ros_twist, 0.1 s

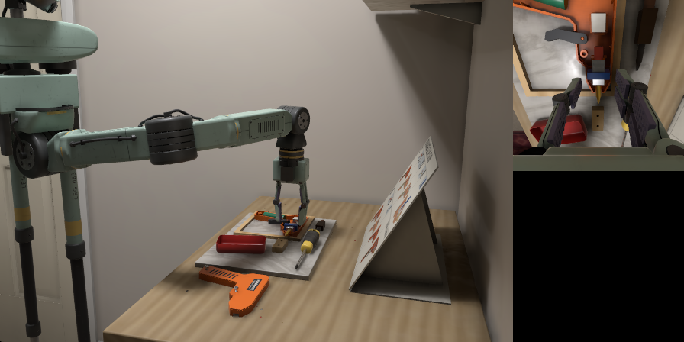R 646 402 66, 0 0 -100, 95 30 0, 49. Camera 1294 -687 449, -56 80 -21, 82 57 0

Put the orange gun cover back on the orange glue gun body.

twist: {linear: {x: 0.062, y: -0.225, z: 0.009}, angular: {x: 0.00, y: 0.00, z: 0.00}}
gripper: {position: 0.076}
